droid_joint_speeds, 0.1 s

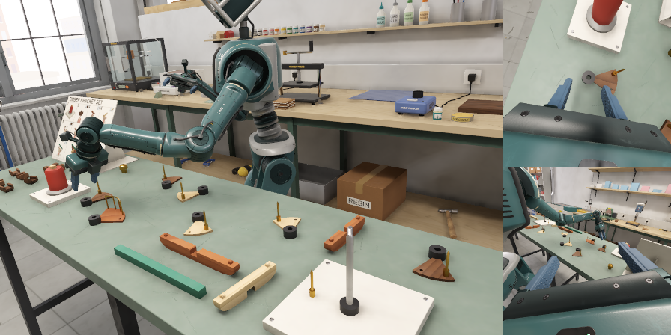R joints -2 33 25 129 -60 83 -67, 325 -194 275, 17 98 -7, 92 -13 36, 110. L joints 40 42 -17 74 -115 82 -37, 590 367 87, 40 -34 -85, -65 -76 0, 54. Torso joints 461. Base. Camera 126 1487 498, -5 -93 -35, -99 8 -8

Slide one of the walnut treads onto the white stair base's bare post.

[0.00, 0.00, 0.00, 0.00, 0.00, 0.00, 0.00, 0.00, 0.02, -0.22, -0.16, -0.34, -0.11, -0.30, -0.14, 0.51, 0.001, 0.000, 0.000, 0.00]
